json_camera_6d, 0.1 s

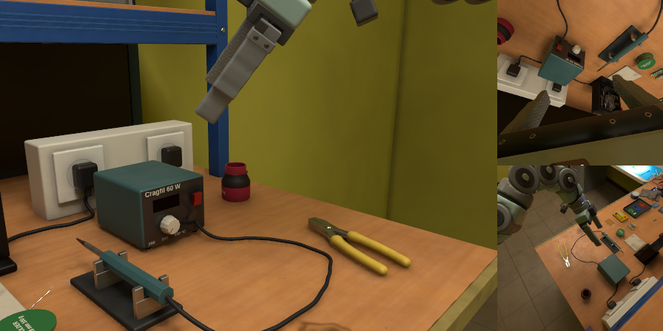R -41 -88 521, -59 72 37, 0 46 -89, 110. Base. Camera 269, 0 -97 -26
{"arm": {"position": [-0.041, -0.088, 0.521], "rotation": [0.809, 0.521, 0.272, 0.000, 0.463, -0.886], "gripper": 0.110}, "base": [0.000, 0.000, 0.000]}

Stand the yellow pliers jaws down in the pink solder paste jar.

{"arm": {"position": [-0.004, -0.048, 0.517], "rotation": [0.848, 0.521, 0.097, -0.140, 0.396, -0.907], "gripper": 0.110}, "base": [0.000, 0.000, 0.000]}
